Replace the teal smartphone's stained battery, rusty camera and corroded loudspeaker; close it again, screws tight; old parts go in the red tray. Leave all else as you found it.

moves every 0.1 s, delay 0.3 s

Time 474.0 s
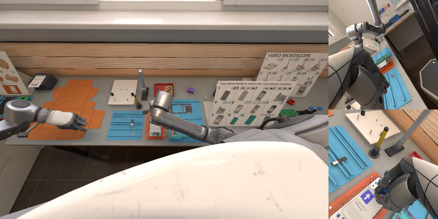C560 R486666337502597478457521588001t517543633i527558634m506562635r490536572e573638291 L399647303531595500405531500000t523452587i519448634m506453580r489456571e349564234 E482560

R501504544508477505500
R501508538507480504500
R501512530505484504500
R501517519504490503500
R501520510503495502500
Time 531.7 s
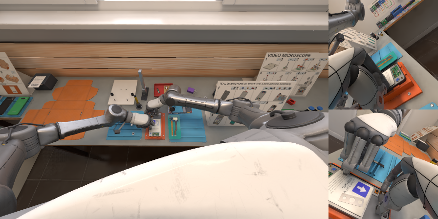C560 R480681340486597482401486500000t518539622i519562624m507547572r489544564e588619314 L478678317531595500405531500000t523452587i519450634m506453580r489456571e380600273 E482560

hold
R500500500 Li502509496
R500501499t501509497m500501499r500501499 Li502510496
R500501499t501508497i502491496
R500499499t501508497 Li501509496
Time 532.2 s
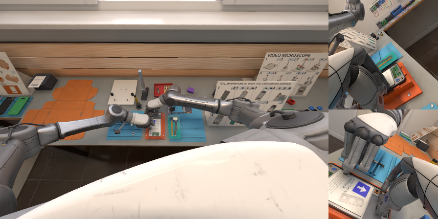C560 R479681340486597482401486499000t518539622i519563624m507548569r489545561e588619314 L478678317531595500405531500000t523452587i519451633m506453580r489456571e380600273 E482560

R500497499t501509497i502490496 Li500508496
R500494499t501507498i501492497
R500492500t500504499i500495498 L498508498i499505497
R500492500m500499501r500500501 Li500506497
R500493500m500499502r500499502 L497508500
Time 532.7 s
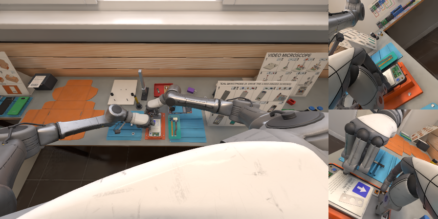C560 R480679340486597482401486499001t518539623i519562624m507549568r489546560e589619314 L478678317531595499405531500000t523452587i520453633m506453580r489456571e380600273 E482560

R500495500m500499503
R499496500
hold
hold
R500500499
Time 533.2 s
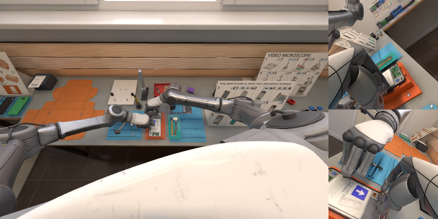C560 R480676340486597482401486499000t518539623i519562624m507547571r489545562e589618315 L478678317531595499405531500000t523452587i519454632m506453580r489456571e380600273 E482560

hold
hold
R502500499
R504501499
R507503499
R509504499
